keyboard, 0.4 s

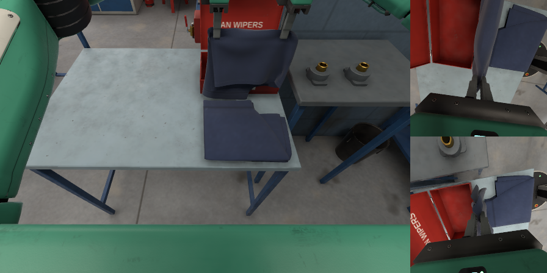R 237 292 584, 0 100 0, 0 0 -100, 9. L 35 291 586, 0 100 0, -1 0 -100, 8. Base. Head 0 55. Camera 568, 0 82 57, 100 0 0

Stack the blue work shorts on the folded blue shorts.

R> a1 f30 s25 i2 x2 L> a1 f30 s26 i1 x3
